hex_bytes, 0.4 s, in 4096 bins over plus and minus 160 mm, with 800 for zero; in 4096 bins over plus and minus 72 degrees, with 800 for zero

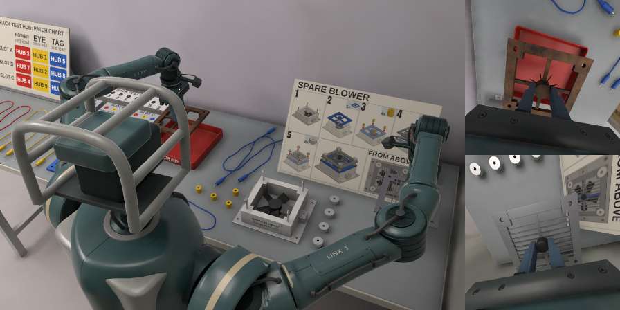R 398 823 746, 0 100 1, 43 -1 90, 22. L -241 833 1163, 1 100 1, -44 1 -90, 29. Base. Camera 968, -5 66 75, 100 7 0

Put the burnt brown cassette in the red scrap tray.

800800800800800800E067E57E7ABB7F97FF800D03800800800
